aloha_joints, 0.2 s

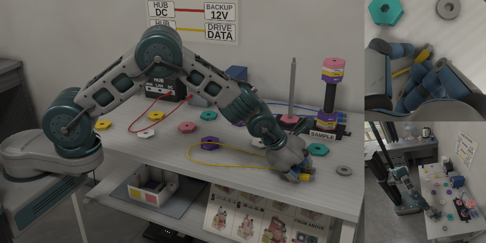R joints 80 -19 49 89 -15 9 123, 446 -624 803, 48 -34 -81, -88 -14 -46, 2, tips 0 -39 157, -23 0 92, 0 -17 120, 6 0 145. Torso joints 546. Base. Camera -444 -808 1442, 75 48 -47, 50 -86 -7
[1.393, -0.336, 0.854, 1.554, -0.255, 0.152, 2.140, 0.01, 0.000, -0.039, 0.157, -0.023, 0.000, 0.092, 0.000, -0.017, 0.120, 0.006, 0.000, 0.145, 0.546, 0.000, 0.000, 0.000]

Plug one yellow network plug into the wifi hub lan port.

[1.392, -0.335, 0.857, 1.552, -0.255, 0.152, 2.140, 0.00, 0.000, -0.024, 0.159, -0.023, 0.000, 0.099, 0.000, -0.024, 0.106, 0.006, 0.000, 0.145, 0.546, 0.000, 0.000, 0.000]
